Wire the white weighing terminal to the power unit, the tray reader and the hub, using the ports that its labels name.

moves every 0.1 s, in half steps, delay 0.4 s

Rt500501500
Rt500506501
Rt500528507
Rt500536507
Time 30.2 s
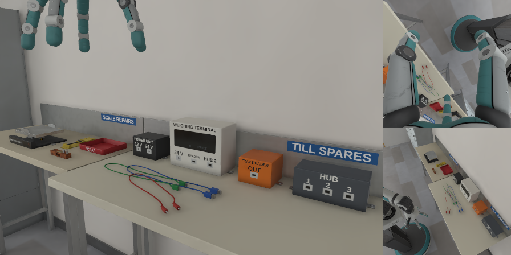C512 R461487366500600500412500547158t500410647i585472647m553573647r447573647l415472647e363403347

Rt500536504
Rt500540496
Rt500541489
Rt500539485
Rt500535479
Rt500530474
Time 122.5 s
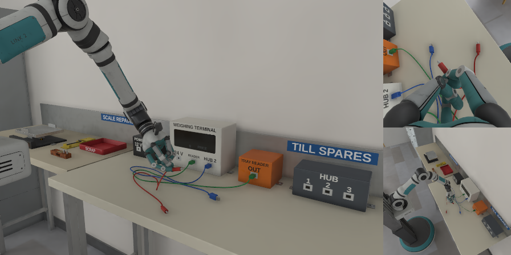C512 R483581482555570455433569526019t500530594i494501629m508505640r491508643l517506611e415461451

R488500547492462505500
R488502547492462503500
R488504549492462503500
R490506549490462503500
R490506549490462503500
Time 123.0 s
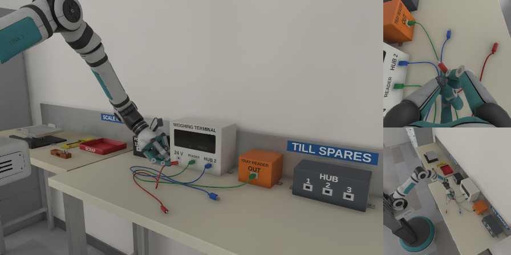C512 R480581496566569470427568495019t500531594i494501629m508505640r491508643l517506611e411461453

R490508549492462505500
R490510549492462505500
R492510549492464503500
R493512551492462503500
R495516553492462505500
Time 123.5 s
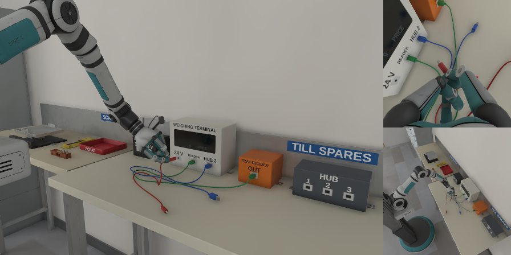C512 R478582510571569488432564464019t500531593i494501629m508504640r491508643l517506612e408463455

R497520553492464505500
R503520550492468503500
R506520546494472503500
R509518537498484502500
R511516529500494502500
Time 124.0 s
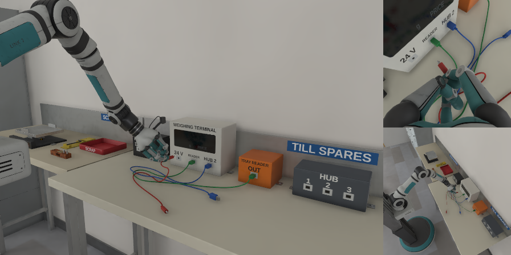C512 R475586525570571507447558438019t500531594i494501629m508504640r491508643l517506611e407466457

R510512519
R507506509
R504502502
hold
hold
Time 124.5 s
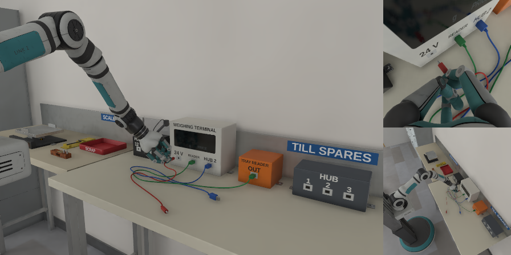C512 R476592538565574518461553425019t500531593i494501629m508504640r491508643l517506612e409473460

hold
hold
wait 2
R502496496
hold
hold
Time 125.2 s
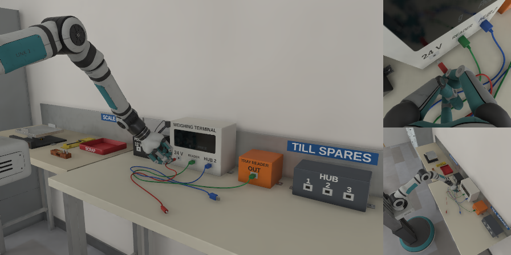C512 R477594541565574519461553424019t500531593i494501629m508504640r491508643l517506611e410476461

hold
R509500505502502500500
R513500513502504500500
R513500511
R507498505502502500500
R504498504
R505496506
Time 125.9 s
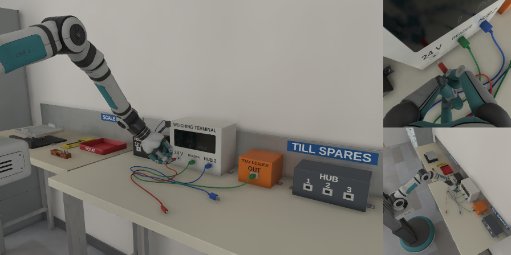C512 R478593541565574519461553425019t500531594i494501629m508504640r491508643l517506611e410476461

R507496507
R507496507
hold
R504496504
hold
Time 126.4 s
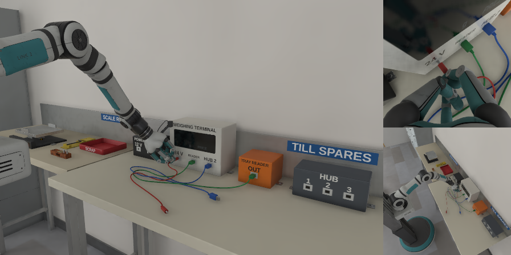C512 R480594544565574518460554426019t500531593i494501629m508505640r491508643l517506611e411479462

hold
R504496504
R505494506
R507494507
R507494509
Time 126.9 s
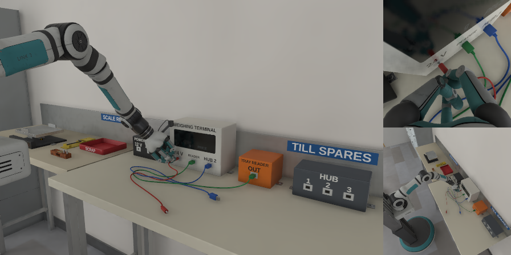C512 R480594544565574518459554426019t500531594i494502629m508505641r491509643l517506611e411480462

R509494511
R509492513
hold
hold
hold
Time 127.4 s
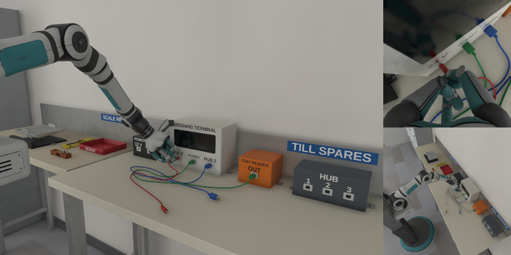C512 R481593545565574517459553426021t500531593i494502629m509507641r492510643l517506611e411480462

R509494511
R509494513
R509494515
R509492515
R509492515
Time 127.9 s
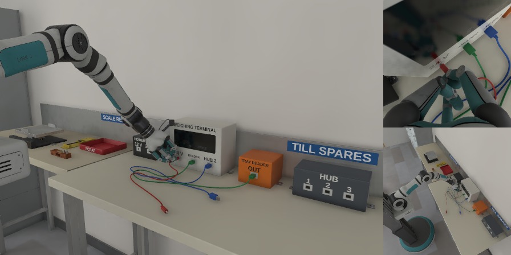C512 R481593546565574517459553426022t500531593i494502629m510508642r493511643l517506611e411481462

hold
hold
R509494507
R506496501
R506498495
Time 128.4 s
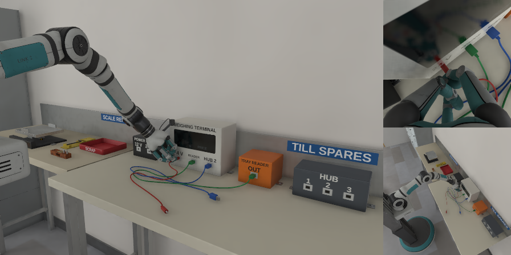C512 R481593547565574517459553426024t500531594i494502629m510511643r493513644l517506611e411483463

R503500492
R501498490
R501498490m492496495
Rm493498496r510493493
Rm494499497
Rm493496495r509492493
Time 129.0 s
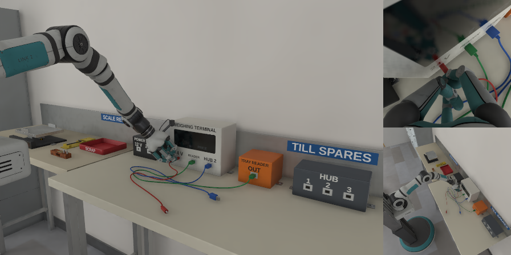C512 R481593546565574517459553426021t500531593i494502629m509508642r492510643l517506611e411481463

R500498496
hold
Rm493497496
hold
R502494502
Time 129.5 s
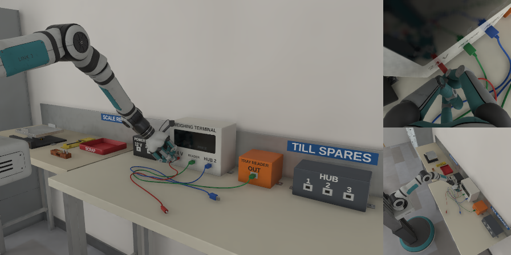C512 R481594545565574518460554426019t500530594i494501629m508505640r491508643l517506611e411480462

R505494508
R505494508
hold
Rm492495495
hold
Rm504506500r497504499
Rm505508500r495508500
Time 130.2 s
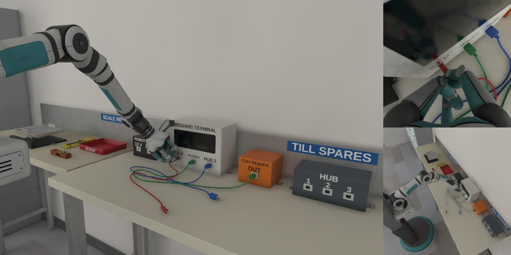C512 R481593546565574518459554426020t500531594i494501629m509506641r491509643l517506611e411481462

Rm505508500r495507500
Rm505508499r494507499
Rm505508501r494507500
Rm502505504r498503502
Rm498500503r501499503
Rm496498502r504497502
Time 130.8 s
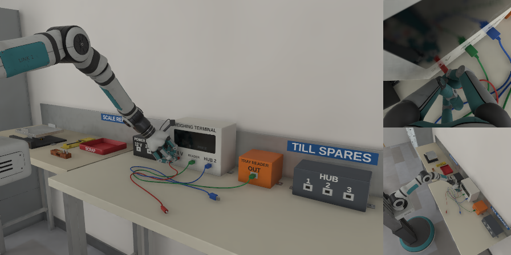C512 R482593547565574518460554426030t500531593i494502629m513513641r487516643l517506611e411482463

Rm498499503r503498502
Rm499500503
hold
hold
hold
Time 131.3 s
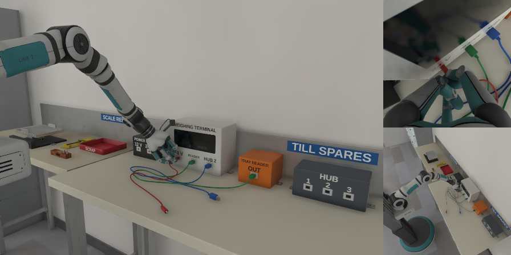C512 R482593547565574518460554426036t500531594i494502629m514518644r485519645l517506611e411481463

R496488496
R488480495
R480470496
R477466492
R478464476500504500500
R480470458502510500500
R485474445506520499500
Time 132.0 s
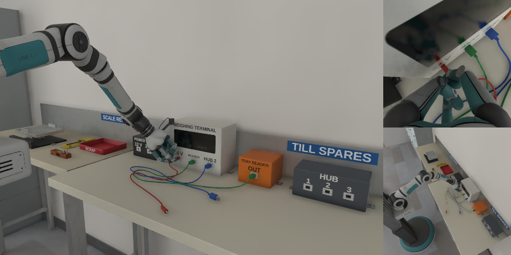C512 R481591547565574518460554426034t500531594i494502629m513518647r487518646l517506611e411479462

R490476439508530497500
R494480438510536497500
R497484440510538497500
R499486440508538497500
R499488440508538497500
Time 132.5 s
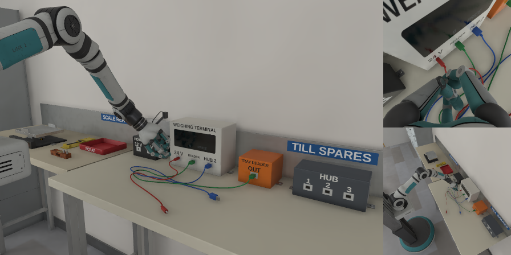C512 R475584541566573516456555429034t500531593i494502629m513518647r487518646l517506611e407469459

R501490440510538497500
R501492442510538497500
R501494442510538497500
R501496442508538497500
R503496442508538499500
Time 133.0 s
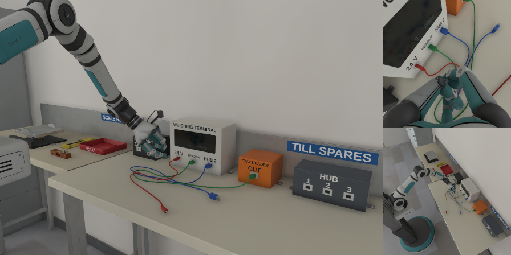C512 R474579523571570498437562454034t500531594i494502629m513518647r487518646l517506611e405463456

R503498442510536499500
R501500442510536497500
R501502442510538497500
R501502442510538497500
R503502442508538497500
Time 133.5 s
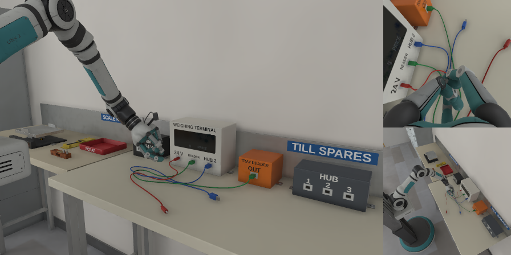C512 R474578508569570480427567484034t500531593i494502629m513518647r487518646l517506611e406460454

R503504442508536497500
R503506444510536497500
R501508444510538499500
R501508444510538499500
R501512444510536497500
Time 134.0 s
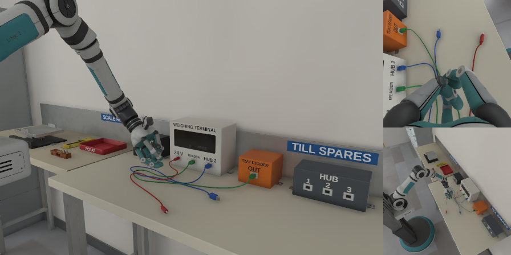C512 R473579492561571464429569515034t500531594i494502629m513518647r487518646l517507611e409459452

R501514444510536497500
R501518444510538497500
R501520448510536497500
R500522454508532499500
R501522462506526499500
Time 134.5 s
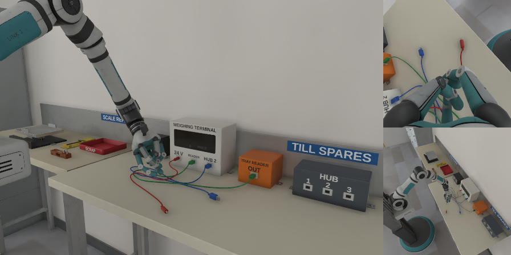C512 R473582478548573452441568544034t500531593i494502629m513518647r487518646l517507611e413457449

R501522472504518500500
R500524480502510500500
R499518486
R499512492
hold
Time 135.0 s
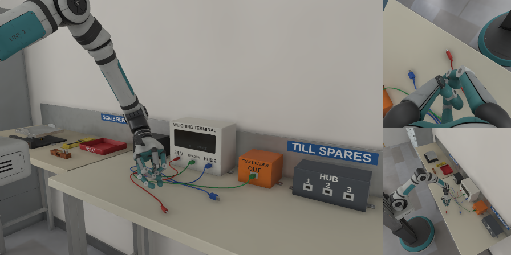C512 R473587465534576445459565564034t500531594i494502629m513518647r487518646l517506611e419458447

hold
hold
hold
R500500498
hold
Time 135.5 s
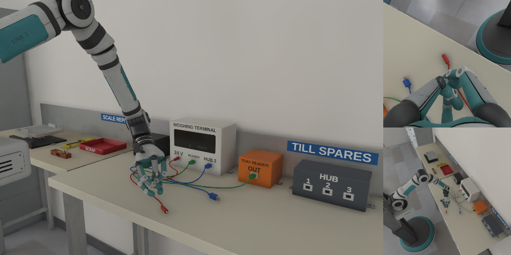C512 R473592462531577444462564566034t500531593i494502629m513518647r487518646l517507611e421461447

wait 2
R505502489
R510506481
R516512472
R517514470
R515512470
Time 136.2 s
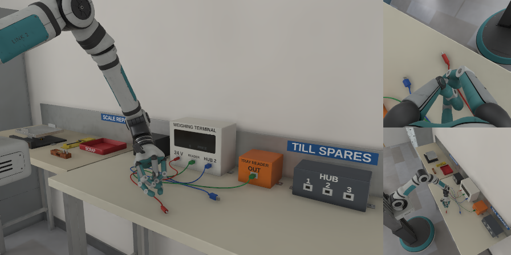C512 R473592462531577444462564566034t500531593i494502629m513518647r487518646l517507611e421461447

R512510477
R507514485
R503516492
R501514494
R503510494
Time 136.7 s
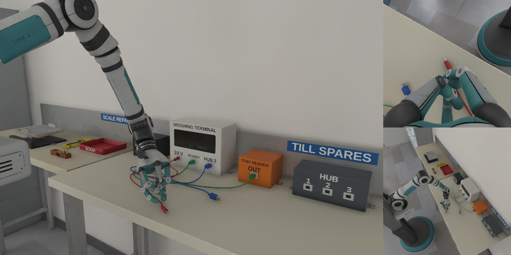C512 R476595456531577444462564567034t500531594i494502629m513518647r487518646l517507611e424462446

R503508494
R502508496
R500506496
Rm500502501r499501502
Rm500504501r499503503
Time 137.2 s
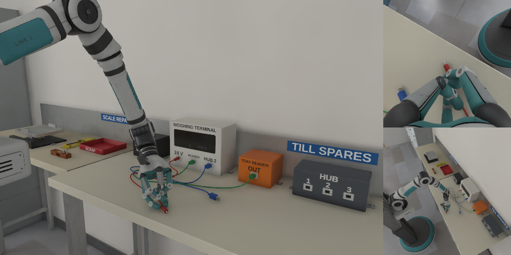C512 R477599454531577444462564566034t500531593i494502629m513518647r487518646l517507611e426464446

R500502496500502500500m500506502r498505504
Rm500508502r498507504
R500504496500500500500m501509503r497510503
R500504496m493495500r505497500
Rm492491497r512485489
hold
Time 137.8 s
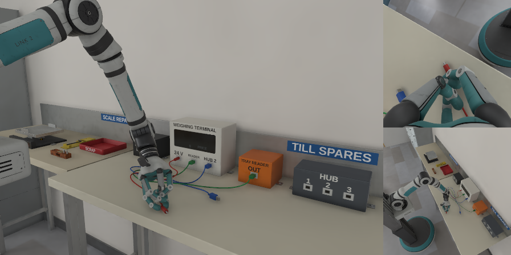C512 R478600453531577444462564567032t500531593i494502629m513516646r488516647l517507611e426464446

Rm496497499r509490492
Rm494497498r509492492
hold
hold
Rm494498498
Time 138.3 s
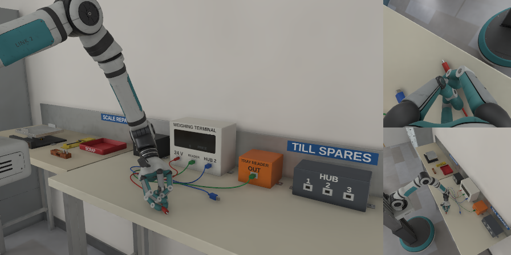C512 R478600453531577444462564567023t500531593i494502629m510512646r491510644l517507611e426465446

hold
hold
hold
hold
hold
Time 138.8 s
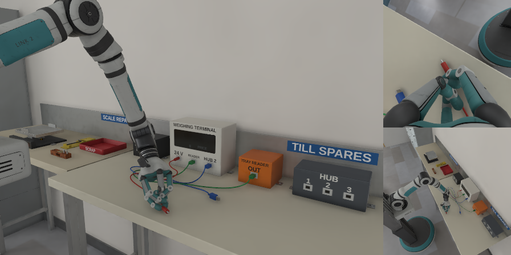C512 R478600453531577444462564567021t500531593i494501629m510510646r492509643l517506611e426465446

R500500500
hold
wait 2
Rm497502501r508492495
Rm487486488r511487489
hold
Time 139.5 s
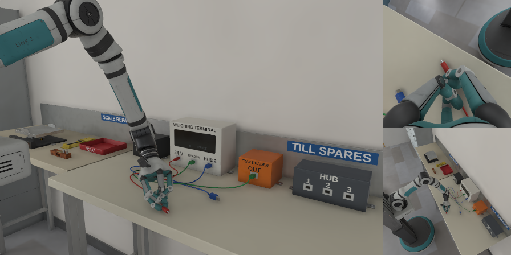C512 R478601453531577444462564567021t500530594i494501629m510510646r492509643l517506611e426465446

Rr512487487
hold
Rm491496494r511487488
Rr509486488
hold
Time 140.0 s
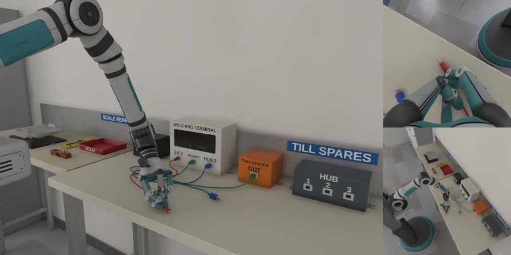C512 R478601453531577444462564567017t500531594i493501629m507503642r492507643l517506611e426465446

Rr509486488
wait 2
R500492498
R500484498
R500476498
R500474496
R500472498
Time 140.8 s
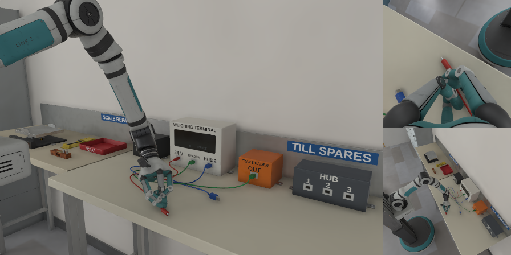C512 R478601453531577444462564567013t500531593i493500629m505500640r496507642l517506611e426465446

R500474498
R500482498
hold
hold
hold
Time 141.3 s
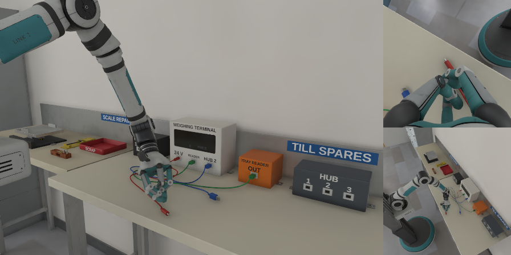C512 R478596453531577444462564567013t500530594i493500629m505500640r496507642l517506611e425461444

R491482493
R483466492
R476458506
R474464522
R483492534
R495520535
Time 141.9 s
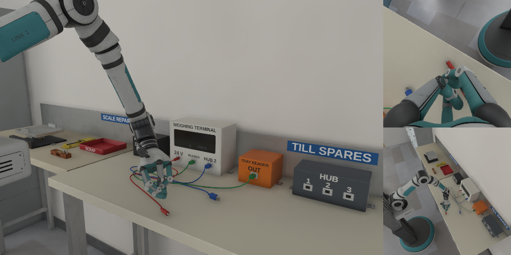C512 R477592453531577444462564567013t500531594i493500629m505500640r496507642l517506611e424458443

R502532526
R503526516
R503516506
R500508500
hold
